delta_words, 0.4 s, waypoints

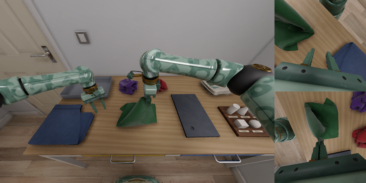R 53 376 314, 0 100 1, 0 -1 100, 2. L -216 468 314, 17 95 -27, -86 1 -51, 39. Base. Head 0 46. Camera 598, 0 72 70, 100 0 0

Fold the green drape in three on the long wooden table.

R left 9 up 50 away 3 tipaway 2 close 2 L left 6 up 12 near 1 tipnear 5 ccw 13 tipright 8 B501500500
